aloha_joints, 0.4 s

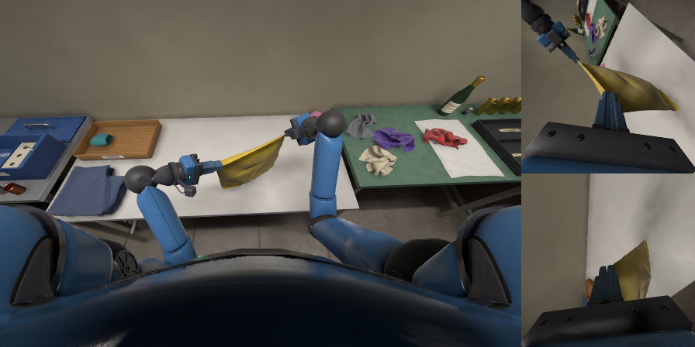R joints -4 19 126 19 -105 -106, 574 -110 354, 57 35 -74, -63 -39 -67, 2. L joints 23 -5 141 63 -103 46, 423 149 351, 49 -73 -47, -27 39 -88, 2. Torso joints 752. Base. Head 0 60. Camera 98 0 861, 50 0 -87, 0 -100 0
[0.396, -0.087, 2.468, 1.092, -1.792, 0.808, 0.02, -0.074, 0.327, 2.193, 0.325, -1.830, -1.851, 0.02, 0.752, 0.000, 0.000, 0.000, 0.001, 1.048]

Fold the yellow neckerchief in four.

[0.395, -0.085, 2.465, 1.092, -1.792, 0.808, 0.00, -0.073, 0.328, 2.189, 0.325, -1.828, -1.852, 0.04, 0.752, 0.000, 0.000, 0.000, 0.000, 1.048]
